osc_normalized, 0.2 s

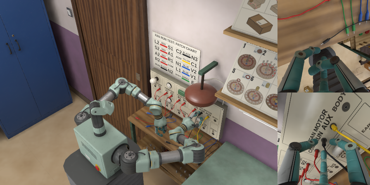R 694 -169 221, 100 1 0, 0 0 -100, 36, tips 0 -26 146, 23 13 146, -22 13 146. L 501 -27 84, 6 -25 -97, 20 -95 25, 29, tips 0 -28 102, 17 -10 147, -17 -9 146. Base. Camera -456 -954 1551, 49 60 -63, 73 -68 -7

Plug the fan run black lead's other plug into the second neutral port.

[-0.232, -0.007, 0.029, 0.004, -0.011, 0.056, 0.45, 0.000, 0.000, 0.000, 0.000, 0.000, 0.000, 0.000, 0.000, 0.000, 0.010, -0.011, -0.062, -0.005, 0.000, 0.006, 0.60, 0.000, 0.000, 0.000, 0.000, 0.000, 0.000, 0.000, 0.000, 0.000, 0.000, 0.000, 0.000]
